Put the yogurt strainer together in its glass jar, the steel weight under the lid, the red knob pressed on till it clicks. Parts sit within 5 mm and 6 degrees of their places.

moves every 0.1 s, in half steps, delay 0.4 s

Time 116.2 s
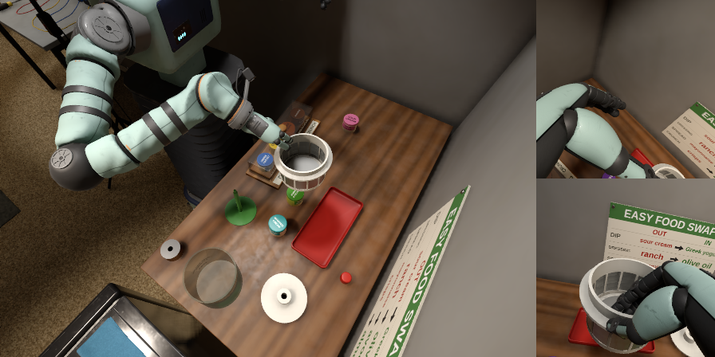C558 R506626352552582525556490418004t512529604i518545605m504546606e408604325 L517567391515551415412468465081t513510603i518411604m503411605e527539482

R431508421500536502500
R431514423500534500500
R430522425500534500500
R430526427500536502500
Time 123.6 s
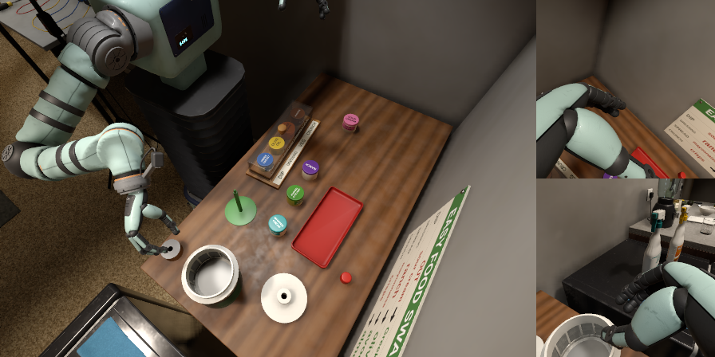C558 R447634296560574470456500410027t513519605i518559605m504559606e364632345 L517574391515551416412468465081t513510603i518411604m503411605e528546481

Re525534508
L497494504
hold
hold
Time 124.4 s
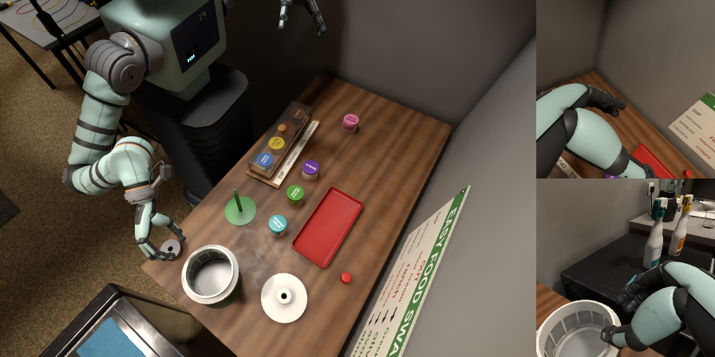C558 R447641297560574470456500410027t513519605i518559605m504559606e372652349 L517581391515551415412468465081t513510603i518411604m503411605e528551481

R437534519500484502500t500485500i500514500m500514500
R434554533500482502500m500509499
R441568542500484502500t500495499
R447578545502486502500
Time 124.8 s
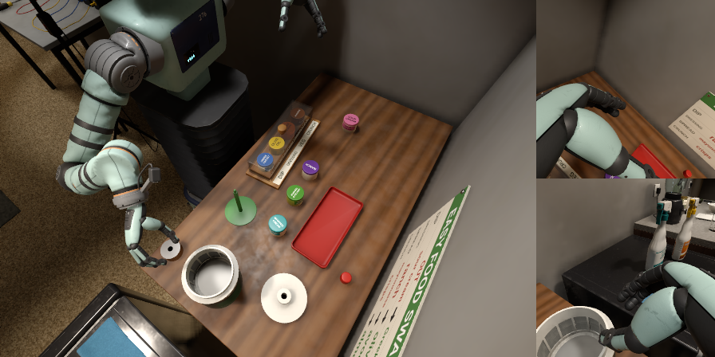C558 R442639294561575474461500408040t513513605i518566606m504566606e368650350 L517582391515551415412468465081t513510603i518411604m503411605e528552481

R455582542502490502500
R462584541500494502500
R470580536500498502500
R479570529502500502500
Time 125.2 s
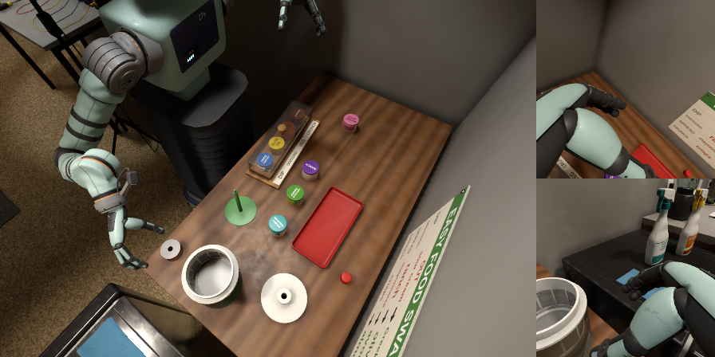C558 R429651300563576482473500404068t513499605i518579606m504580605e356655369 L517581391515551415412468465081t513510603i518411604m503411605e528552481

R487550520
R492532515502502502500
R497516510
hold
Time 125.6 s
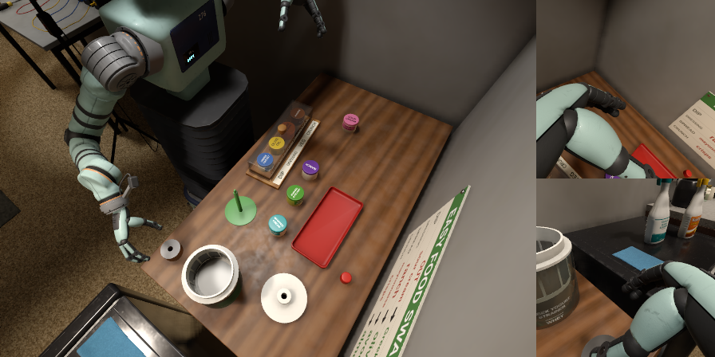C558 R420671309563577486478499402069t513498604i518579606m504580605e353660395 L517581391515551415412468465081t513510603i518411604m503411605e528552481

hold
hold
R508510497
R517526494
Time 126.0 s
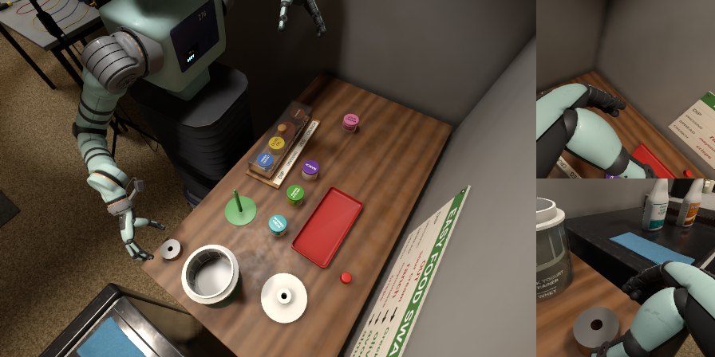C558 R418678311562577486477500403069t513498604i518579606m504580605e353661399 L517582391515551415412468465081t513510603i518411604m503411605e528552481

R523536495
R525538498
R520528499
R514518500
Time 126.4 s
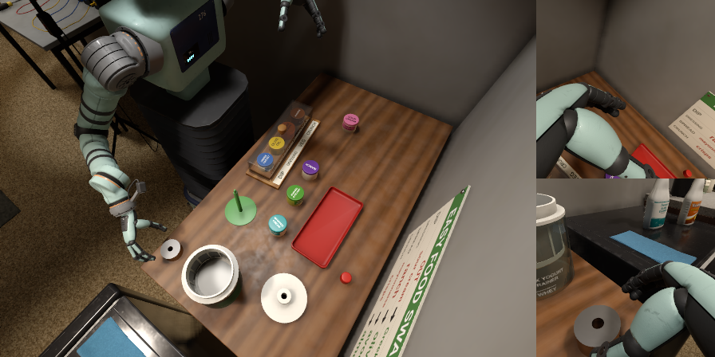C558 R420681310562577486477500403069t513498604i518579606m504580605e356663399 L517582391515551415412468465081t513510603i518411604m503411605e528552481

R506508501
hold
hold
hold
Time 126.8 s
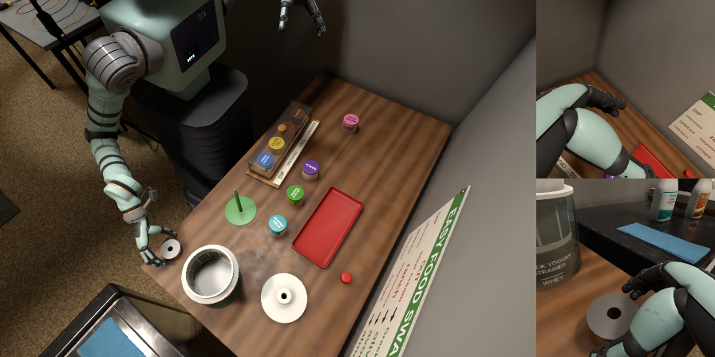C558 R424688309562577486477500403069t513498604i518580606m504580605e360666399 L517582391515551415412468465081t513510603i518411604m503411605e528552481

hold
R498496502
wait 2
R500496502
hold
Rt500504500i500498500m500497500
Rt500506500i500496500m500495500
Rt500506500m500495500
Rt500506500i500496500m500495500
Rt500506500i500496500m500495500
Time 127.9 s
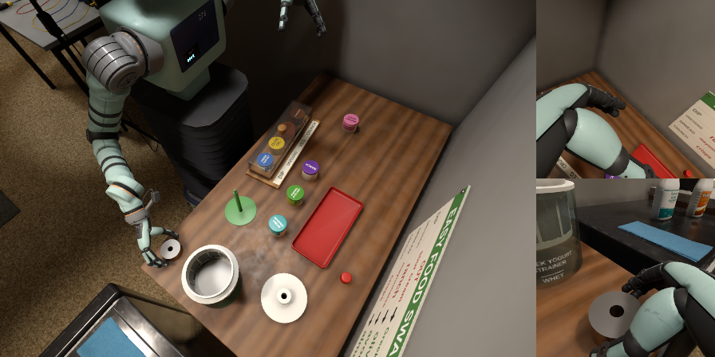C558 R425689309562577486477500403069t513498604i518579606m504580605e361667399 L517582391515551415412468465081t513510603i518411604m503411605e528552481

Rt500505500i500496500m500495500
Rt500505500i500496500m500495500
Rt500500501i500496500m500495500
Rt500499500i500496500m499500500
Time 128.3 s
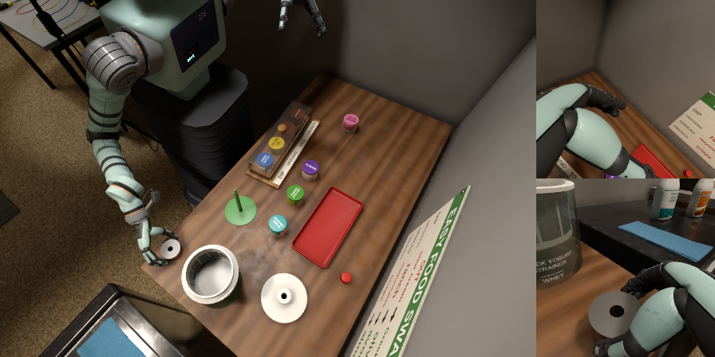C558 R425689309562577486477500403056t513506604i518575606m504574605e361667399 L517582391515551415412468465081t513510603i518411604m503411605e528552481

Rt500501500i499500500
Rt501513499i499495500m500497500
Rt501524497i499487499m500492499
Rt502530493i500482497m501490498
hold
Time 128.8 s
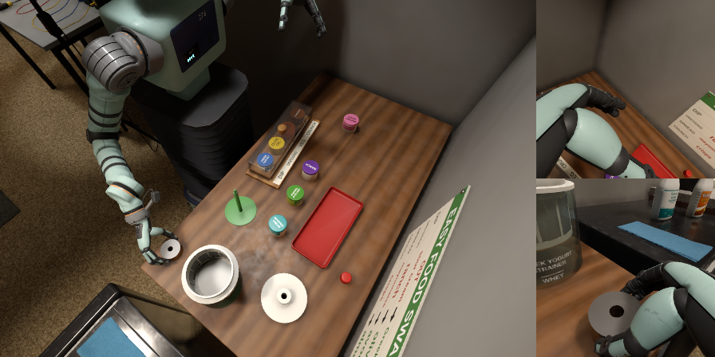C558 R425689309562577486477500403050t513507605i518570606m503570605e361667399 L517582391515551415412468465081t513510603i518411604m503411605e528552481

Rt502530493i500481497m500488498
Rt502529493i499481496
hold
R500494502498498500500
R502480502498496500500
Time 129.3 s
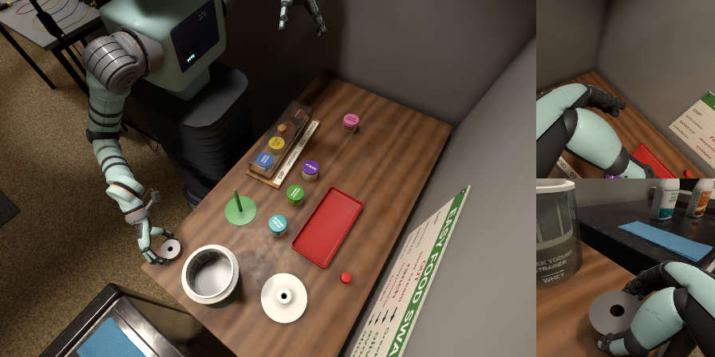C558 R425689309562577486477500403046t513511604i518569606m504569605e361667399 L517582391515551415412468465081t513510603i518411604m503411605e528552481

R506460501500494500500
R516438500500486502500
R526422500499478504500
R538410504500472502500
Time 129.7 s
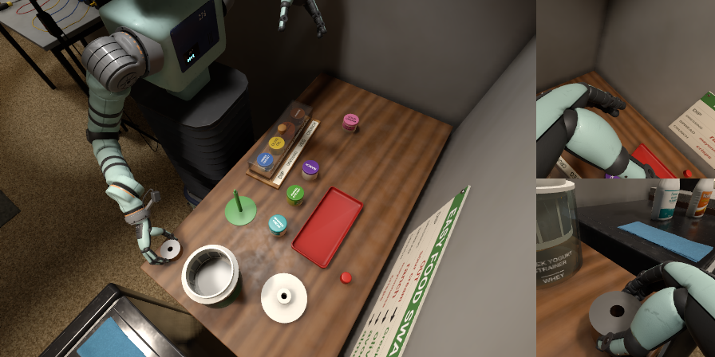C558 R425689309562577486478500402046t512510605i517569605m503569606e360666398 L517582391515551415412468465081t513510603i518411604m503411605e528552481

R549408507498468502500
R559412513498468502500
R566416518499468504500
R571424527499468504500
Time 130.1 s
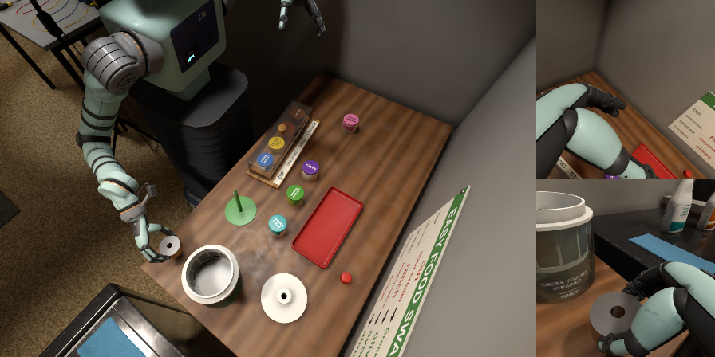C558 R429676309562579494491500400046t512510605i517568605m503569606e355661385 L517582391515551415412468465081t513510603i518411604m503411605e528552481

R574434533500468502500
R579446542500468502500
R579454552498468502500e543474430
R576466562498468502500
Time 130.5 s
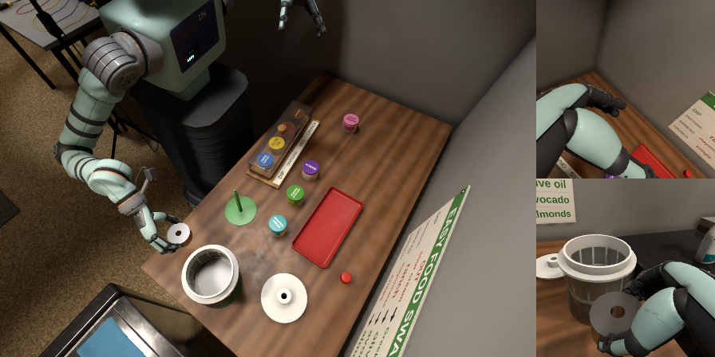C558 R441660311560580507512499401046t511510605i517568605m503569606e354654369 L517582391515551415412468465081t513510603i518411604m503411605e528552481

R571478569500468502500
R556490571500472502500
R541500567500474500500e533506483
R524504554500480500500
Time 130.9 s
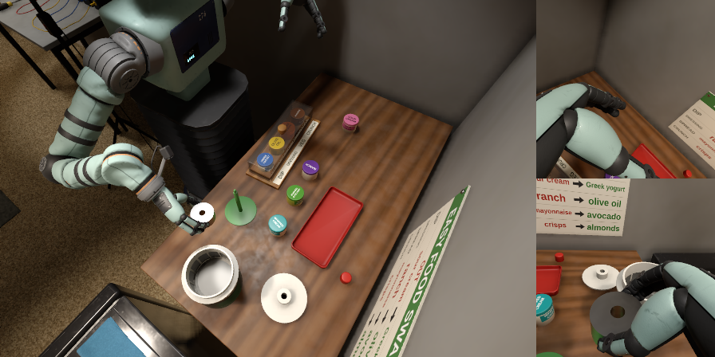C558 R458649320554582520535499407046t511510605i517568605m503569606e361646352 L517582391515551415412468465081t513510603i518411604m503411605e528552481

R512504540500488500500
R505500521500494500500
hold
hold
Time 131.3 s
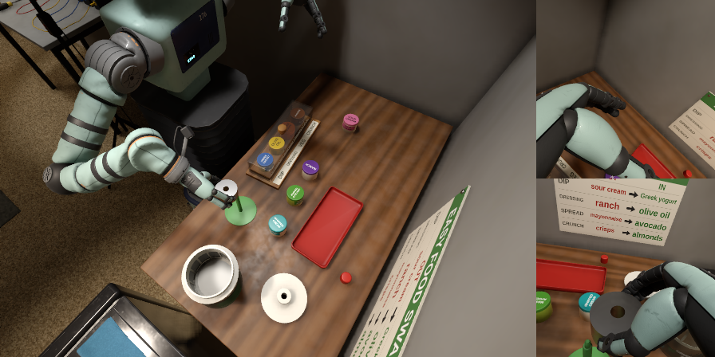C558 R471648335547583530555500416046t511510605i517568605m503569606e369643344 L517582391515551415412468465081t513510603i518411604m503411605e528552481

Rt505530493
R499494504
R499498504503500496500
R500508502507500493500
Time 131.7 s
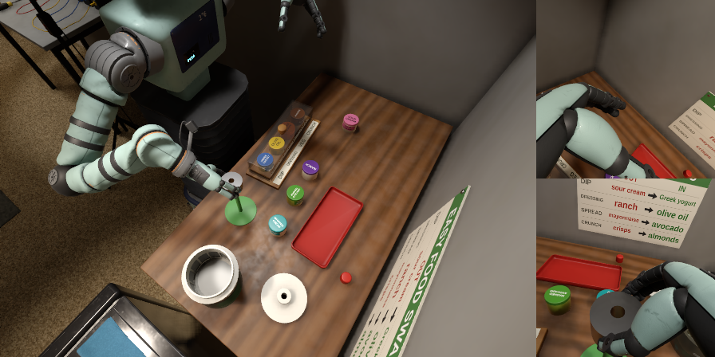C558 R472649340545583533560500420046t511510605i517568605m503569606e371644343 L517582391515551415412468465081t513510603i518411604m503411605e528552481

R500514502507500493500
R500514502505500495500
R498516502503500496500
R497518504
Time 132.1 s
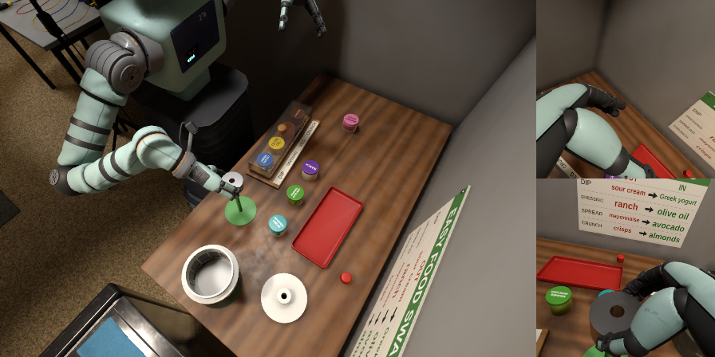C558 R473650340547581535560501420046t513510605i517568605m503568606e370646345 L517582391515551415412468465081t513510603i518411604m503411605e528552481

R499518504t502530492i501482497m500489497
R499518504
R498524502500500500500
R498534502e500526528
